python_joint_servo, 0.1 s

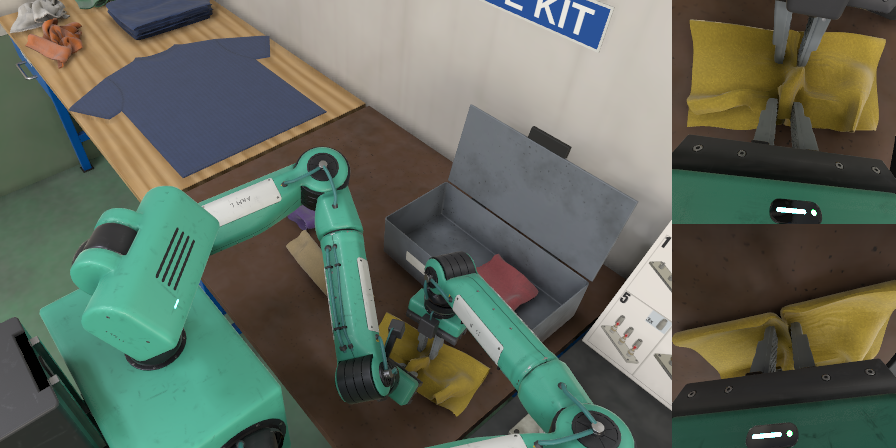R joints 91 31 -99 105 -82 87 -119, 510 -103 15, -18 -4 -98, 20 -98 0, 17. L joints 97 -9 -109 113 59 -96 134, 437 -115 18, 64 10 -76, 16 -99 0, 17. Torso joints 510. Base. Camera -7 -480 1012, 43 55 -71, 78 -63 -2
right.servo_j([1.588, 0.544, -1.720, 1.832, -1.436, 1.520, -2.074])
right.gripper.move(0.017)
left.servo_j([1.701, -0.153, -1.908, 1.973, 1.028, -1.676, 2.342])
left.gripper.move(0.017)
torso.move(0.510)
base.move(0.000, 0.000, 0.000)

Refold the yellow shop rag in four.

right.servo_j([1.585, 0.545, -1.721, 1.833, -1.438, 1.518, -2.074])
right.gripper.move(0.014)
left.servo_j([1.698, -0.151, -1.909, 1.969, 1.032, -1.671, 2.335])
left.gripper.move(0.014)
